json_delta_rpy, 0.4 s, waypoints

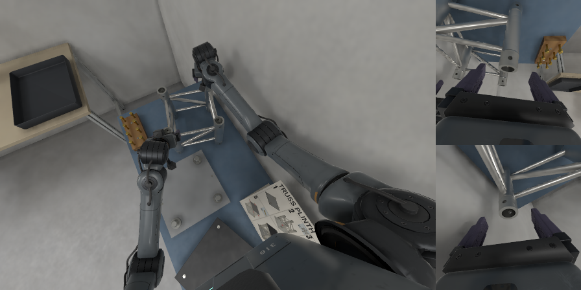R 735 -266 1029, 35 -18 -92, 46 89 0, 94. L 553 29 1021, 62 -17 -77, 27 96 0, 94. Base. Camera 209 -28 1613, 32 -18 -93, -49 -87 0

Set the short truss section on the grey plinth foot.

{"right": {"position": {"x": 25.7, "y": -13.9, "z": -68.5}, "rotation": {"roll": 0.7, "pitch": 0.3, "yaw": -0.5}}, "left": {"position": {"x": 46.0, "y": -12.7, "z": -58.2}, "rotation": {"roll": 0.2, "pitch": -0.5, "yaw": -0.4}}}
